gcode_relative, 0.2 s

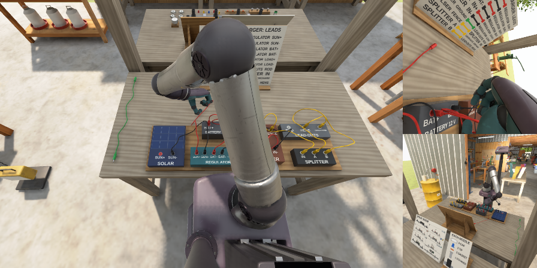R 452 138 1035, -33 -41 -85, 76 -65 2, 15, tips 17 26 106, 17 68 108, 7 44 75, -10 40 66, -22 39 60. Base. Head 0 62. Camera 7 155 1642, 47 0 -88, 0 -100 0

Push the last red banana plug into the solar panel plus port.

G91 G1 X41.0 Y-14.0 Z-1.1 A4.9 B-4.9 C-12.2 S15.2
